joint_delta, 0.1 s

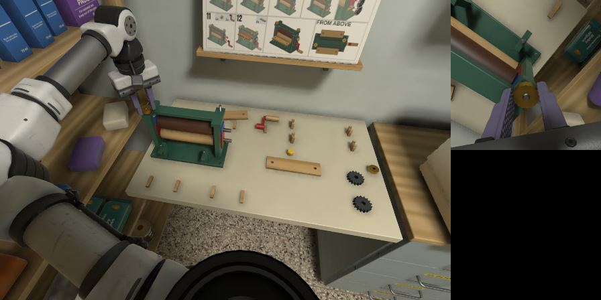R joints -78 98 81 84 82 100 124, 702 332 196, 0 0 -100, -76 65 0, 29. Torso joints 677. Base. Head 10 50. Camera 246 14 605, 64 12 -76, 18 -98 0

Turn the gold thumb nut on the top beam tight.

R501500500501501500514471 B500500500 E499500
